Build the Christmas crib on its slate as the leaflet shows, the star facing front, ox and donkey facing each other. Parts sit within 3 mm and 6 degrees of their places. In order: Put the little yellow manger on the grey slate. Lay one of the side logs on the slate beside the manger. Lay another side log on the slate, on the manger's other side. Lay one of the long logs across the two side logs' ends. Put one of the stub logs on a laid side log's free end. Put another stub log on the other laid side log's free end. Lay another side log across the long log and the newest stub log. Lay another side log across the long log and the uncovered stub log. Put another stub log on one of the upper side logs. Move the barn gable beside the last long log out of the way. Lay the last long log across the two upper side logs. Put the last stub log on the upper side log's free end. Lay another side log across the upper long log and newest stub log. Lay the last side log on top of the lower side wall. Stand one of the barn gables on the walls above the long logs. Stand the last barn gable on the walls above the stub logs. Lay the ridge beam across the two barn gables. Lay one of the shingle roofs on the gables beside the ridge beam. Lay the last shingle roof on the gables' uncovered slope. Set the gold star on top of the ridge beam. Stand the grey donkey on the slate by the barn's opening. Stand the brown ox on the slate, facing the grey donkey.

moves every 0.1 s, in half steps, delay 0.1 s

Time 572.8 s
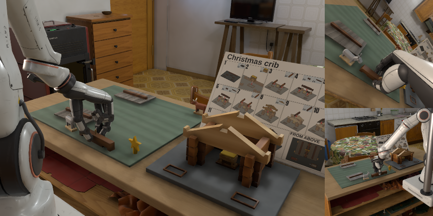C522 R449612469512599489566500575019t521545677i534585678m509586678r486557594l470556584e433475375

Rt500504499i499497499m500498499r500500499
R501498498t501509498i499496498m500497498r500501496l500500497
R501488498t501512497i499495498m499496498r500500496l501500496
R503472497500502500500r500500496l501501496
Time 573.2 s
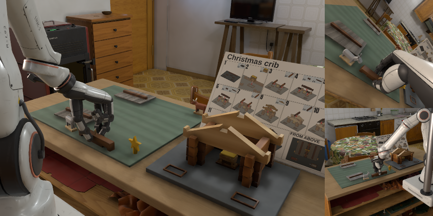C522 R449612469512599489566500575017t521545677i534583679m509583678r486557592l470556583e433475375

R515448496500506500500t501512497i499494498m500494498r500500496l501501496
R530432491499510502500t501511497r500500496
R550426485497518503500r500501496l500501497
R570430480497528503500r500501496l500501497
